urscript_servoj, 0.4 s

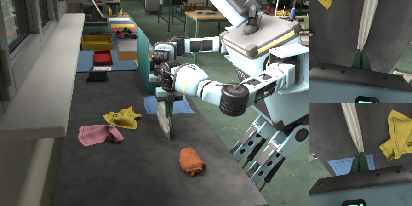R joints 113 14 -85 83 84 -94 -21, 539 -29 115, 1 0 -100, 100 -1 1, 3. L joints 107 32 -75 94 81 -99 -31, 538 158 116, 0 0 -100, -100 1 0, 3. Torso joints 396. Base. Camera 837 1381 710, -17 -90 -40, -98 18 2
servoj([1.9782, 0.2415, -1.4772, 1.4424, 1.4739, -1.6354, -0.3634]) # right
rq_move(248) # right
servoj([1.8620, 0.5632, -1.3146, 1.6394, 1.4138, -1.7331, -0.5405]) # left
rq_move(248) # left
set_torso([0.396])
set_base([0.000, 0.000, 0.0000])

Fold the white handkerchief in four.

servoj([1.9477, 0.2917, -1.4969, 1.6149, 1.4050, -1.5993, -0.2432]) # right
rq_move(255) # right
servoj([1.8162, 0.6263, -1.3215, 1.8067, 1.3544, -1.6931, -0.4462]) # left
rq_move(254) # left
set_base([0.000, 0.000, 0.0001])
